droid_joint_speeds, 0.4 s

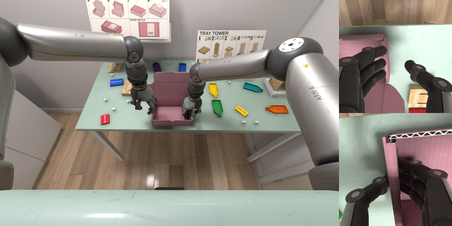R joints 91 14 -128 76 -54 10 65, 576 -119 820, -1 0 -100, 0 100 0, 7, tips 0 -12 143, 23 13 146, 0 13 146, -23 12 146. L joints 100 24 -114 96 -69 7 65, 534 120 940, -1 0 -100, 11 99 0, 30, tips 0 25 145, 23 -23 147, 0 -24 146, -23 -23 147. Torso joints 788. Base. Head 0 56. Camera 128 1 1502, 56 0 -83, 0 -100 0

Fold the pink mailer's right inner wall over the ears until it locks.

[0.00, -0.01, 0.00, -0.03, 0.00, 0.01, -0.01, 1.00, 0.000, 0.000, 0.000, 0.000, 0.000, 0.000, 0.000, 0.000, 0.000, 0.000, 0.000, 0.000, 0.00, 0.00, 0.00, 0.00, 0.00, 0.00, 0.00, 0.76, 0.000, 0.000, 0.000, 0.000, 0.000, 0.000, 0.000, 0.000, 0.000, 0.000, 0.000, 0.000, 0.000, 0.000, 0.000, 0.000, 0.00, 0.00]
